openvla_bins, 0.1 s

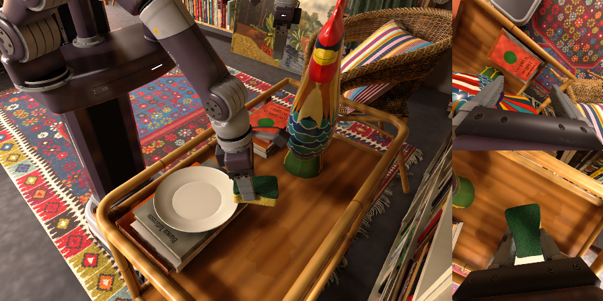R 50 76 650, 23 74 63, -6 66 -75, 47. L 164 -312 906, -1 76 65, 25 -62 74, 94. Camera 1284, 1 -76 -65

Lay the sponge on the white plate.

109 126 130 128 128 128 122 128 128 128 128 128 128 255
